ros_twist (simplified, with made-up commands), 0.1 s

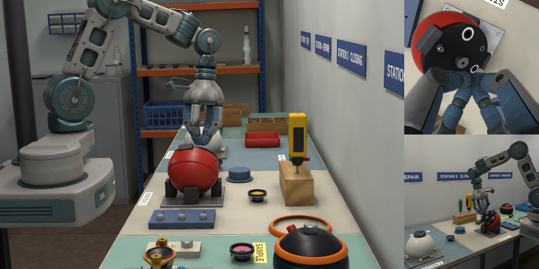R 378 283 150, -9 -20 -98, 35 91 -22, 5, tips 0 -12 158, 9 0 158, 0 12 159, -10 0 158. Base. Camera 508 -1192 467, -8 98 -20, 100 8 -4

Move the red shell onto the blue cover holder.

twist: {linear: {x: -0.013, y: -0.005, z: 0.006}, angular: {x: -0.25, y: 0.15, z: 0.63}}
gripper: {position: 0.000}
thumb: {thumb_x: 0.000, thumb_y: 0.000, thumb_z: 0.000}
index: {index_x: 0.000, index_y: 0.000, index_z: 0.000}
middle: {middle_x: 0.000, middle_y: 0.000, middle_z: 0.000}
ring: {ring_x: 0.000, ring_y: 0.000, ring_z: 0.000}
cmd_vel: {linear: {x: 0.000, y: 0.000}, angular: {z: 0.00}}
